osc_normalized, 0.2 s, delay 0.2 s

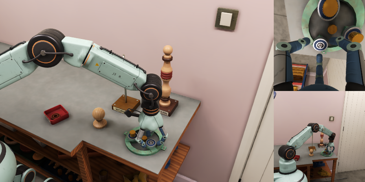R 279 -568 774, 0 0 -100, 92 -40 0, 52, tips 0 -34 146, 30 18 146, -29 17 146. Base. Camera -357 -837 1496, 73 37 -57, 44 -90 -2

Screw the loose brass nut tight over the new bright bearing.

[0.027, 0.038, 0.034, -0.001, -0.001, 0.203, 0.26, 0.000, 0.000, 0.000, 0.000, 0.000, 0.000, 0.000, 0.000, 0.000, 0.000, 0.000, 0.000]
